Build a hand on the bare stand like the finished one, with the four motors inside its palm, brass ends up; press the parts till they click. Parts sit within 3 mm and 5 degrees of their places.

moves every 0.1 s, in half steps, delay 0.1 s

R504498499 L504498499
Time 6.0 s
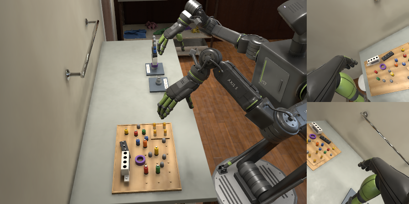C537 R527657552501600500404501473096t515488623i521606624m504606625r487607622l472604602e582651613 L524656438500600500596500527096t515512623i521394624m504394625r487393622l472396602e600644401

B502503500
B508512500
R501496496 B517524500
L498502486 B525536500
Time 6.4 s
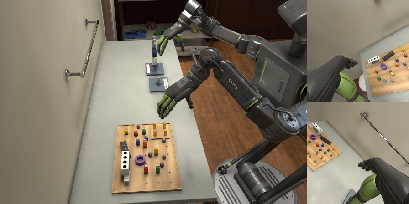C537 R526657550501600499404501473096t515488623i521606624m504606625r487607622l472604602e582651611 L523656436500600499596500527096t515512623i521394624m504394625r487393622l472396602e599644399

B530544500
B533549500
B534550500
B532547499
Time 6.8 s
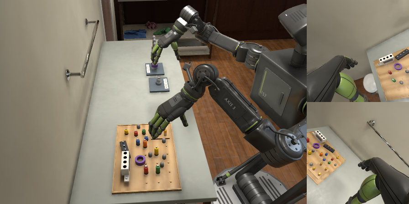C537 R518656525501600500404501473096t515488623i521606624m504606625r487607622l472604602e574650590 L515657411501600500596499527096t515512623i521394624m504394625r487393622l472396602e593644378

B529542499
R505498505 B523534500
B516524500
B508511500
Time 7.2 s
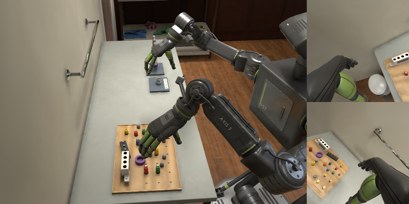C537 R512656506501600500404501473096t515488623i521606624m504606625r487607622l472604602e568651570 L509657392500600500596500527096t515512623i521394624m504394625r487393622l472396602e585643357

hold
hold
hold
hold
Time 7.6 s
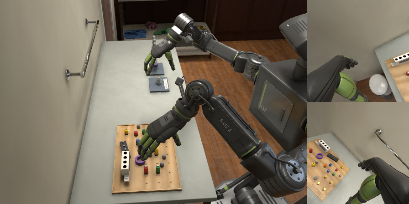C537 R512656507501600499404501473096t515488623i521606624m504606625r487607622l472604602e567651567 L509656393500600500596500527096t515512623i521394624m504394625r487393622l472396602e584643354

hold
hold
hold
hold
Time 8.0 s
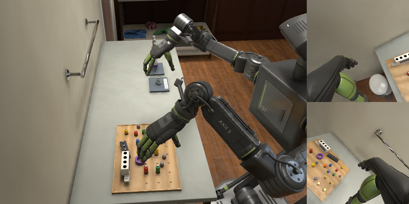C537 R511657505501600500404501473096t515488623i521606624m504606625r487607622l472604602e567651566 L508657391501600500596499527096t515512623i521394624m504394625r487393622l472396602e584644354

hold
hold
hold
Ri501500500r500487501l500497502
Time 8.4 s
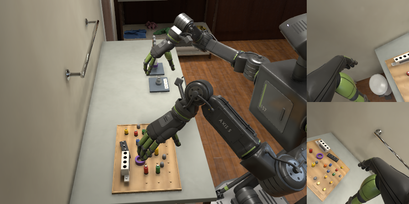C537 R511656505501600499404501473096t515488623i521606624m504606625r487607622l472604602e567651567 L508656391500600500596500527096t515512623i521394624m504394625r487393622l472396602e584643354

Ri502500500m501500500r500460494l502476507
Rm502500500r502439468l506444494
Ri502500500m502500500r503448451l507438465
Rr502474452l505460454
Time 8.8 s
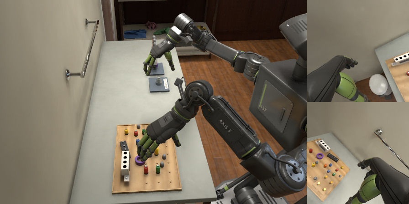C537 R511657505501600500404501473096t515488623i523605624m505606625r488554605l475563606e567651566 L508656391500600500596500527096t515512623i521394624m504394625r487393622l472396602e584643354

Rr501494473l502489463
Rr500500490l500500487
Rt500502501i500497501m500498500r500500497l500501494
Rt500512501i500485501m500488500 L511490495
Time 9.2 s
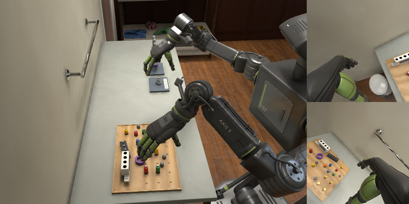C537 R511657505501600500404501473096t515488623i524605624m506606625r490540567l479538562e567651566 L508656391500600500596500527096t515512623i521394624m504394625r487393622l472396602e584643354

L522478488
Rt500514501i500489500m500488500 L542472479
Rt500511500m500488500 L564476469
Rt500510501i500496500m500495500r500500499 L578482459e548496446
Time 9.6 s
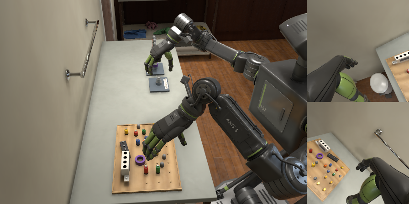C537 R511657505501600499404501473075t515502625i524590626m506593625r490540566l478539560e567651566 L514652388500600500596500527096t515512623i521394624m504394625r487393622l472396602e586642352

Rt500501500i500499500m500499500r500501500 L586490455e563490439
Rt500501500i500496500m500498500 L588496455e569492439
Rt501519498i499492500m500489499r500500499l501501499 L588502455e576492441
Rt500499500i500499500m500499500r500500499l501500500 L584508458e575500448
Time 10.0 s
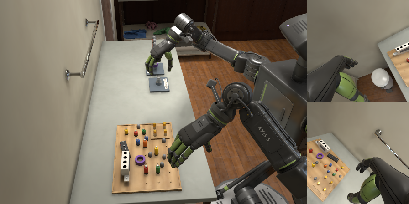C537 R512656505501600499404501473065t515507625i524587626m506588625r490541566l478539559e567651566 L532651379500600500596500527096t515512623i521394624m504394625r487393622l472396602e599641339

Rt500498500i500500499m501500500r500499500 L577514462e569512455
Rt499491500i500502500m500503500r500500501l500500501 L559520471
L538522480
L520516491
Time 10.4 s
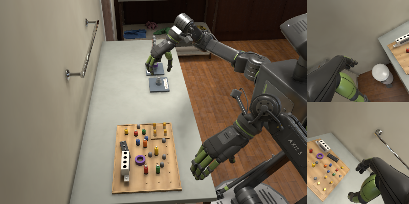C537 R512656505501600500404501473061t515509625i523585625m506585625r490540566l479539560e567651566 L546655372500600500596500527096t515512623i521394624m504394625r487393622l472396602e614643329

L508508498
hold
hold
hold
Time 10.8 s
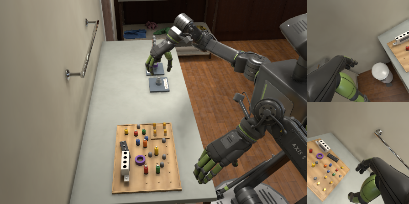C537 R511657505501600500404501473061t515508624i523585626m506585625r490540566l479539560e567651566 L548657372500600500596500527096t515512623i521394624m504394625r487393622l472396602e617645328

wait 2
R504494499 L503496497
hold
R504496499 L504496499
hold
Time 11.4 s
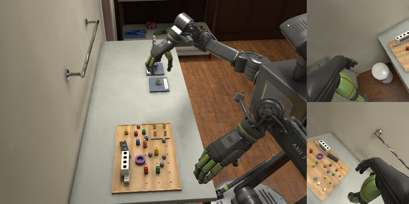C537 R512656505501600500404501473061t515508624i523585626m506585625r490540566l479539560e567650566 L548656371500600500596500527096t515512623i521394624m504394625r487393622l472396602e617645328

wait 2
R503500495498500500500
R501500489495500497500
R501502481491502496500
R503506470486502493500
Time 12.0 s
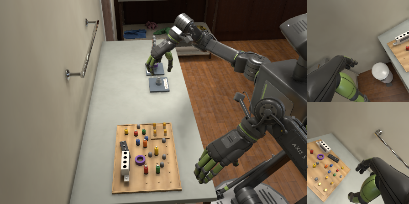C537 R512656504502600497404501473061t515508624i523585626m506585625r490540566l479539560e566651566 L548656371500600500596500527096t515512623i521394624m504394625r487393622l472396602e617645328

R504508460479502491500e495502495
R502508450474504488500e495498495
R504508441469506485500e492502494
R506508434466506482500e489502490
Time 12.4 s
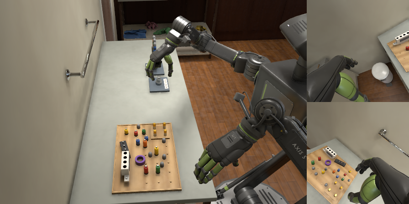C537 R512658495508598484403504475061t515508624i523585626m506585625r490540566l479539560e565651565 L548656371501600500596500527096t515512623i521394624m504394625r487393622l472396602e617645328

R508508428463508476500e487506489
R511506421458512472500e486504487
R514504416454514464500e486506487
R515498414450516459500e483510484
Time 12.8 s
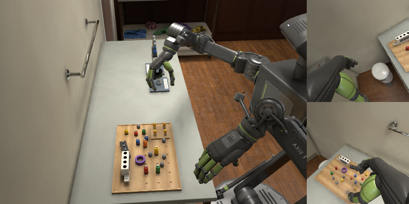C537 R514660479523587457403515479061t515508624i523585626m506585625r490540566l479539560e562652562 L548656371500600500596500527096t515512623i521394624m504394625r487393622l472396602e617644328

R513494414449520453500e483510482
R511490413449522445500e482504480
R509486415449526437500e482506480
R502482419447530429500e480512480
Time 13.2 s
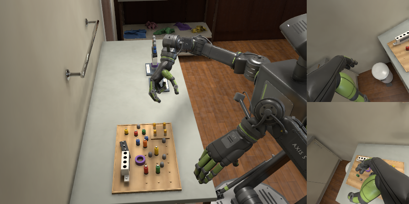C537 R517658459540554426411541482061t515508624i523585626m506585625r490540566l479539560e559653559 L548656371500600500596500527096t515512623i521394624m504394625r487393622l472396602e617645328

R495482423447532423500e480512480
R486482427450534416500e479510474
R473486437451536407500e479510474
R461492444452538401500e481512474
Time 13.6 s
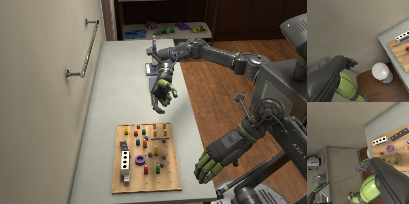C537 R516653441535499406441578477061t515508624i523585626m506585625r490540566l479539560e555655554 L548656371501600500596500527096t515512623i521394624m504394625r487393622l472396602e617645328

R451502453453538396500e480512472
R443512461451540391500e483514473
R434514469450542385500e482512471
R435502479447542390500e485506475
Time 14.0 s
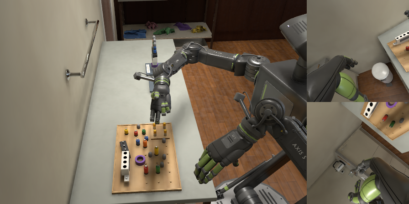C537 R503651430487456411501589455061t515508624i523585626m506585625r490540566l479539560e551658548 L548656371501600500596499527096t515512623i521394624m504394625r487393622l472396602e617645328

R436498492447544398500e485498475
R437508504449546404500
R437524514450548403500e489488480
R440524530449552397500e489482482
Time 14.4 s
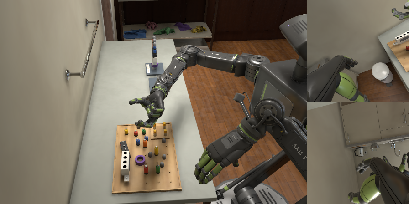C537 R484655429421466448537541417061t515508624i523585626m506585625r490540566l479539560e547657541 L548656371501600500596499527096t515512623i521394624m504394625r487393622l472396602e617644328

R443516543442554393500e493480487
R454514553434556395500e496478491 Le500500500
R470510553431558400500e496474493 Le500500500
R488524549434558403500e499474494
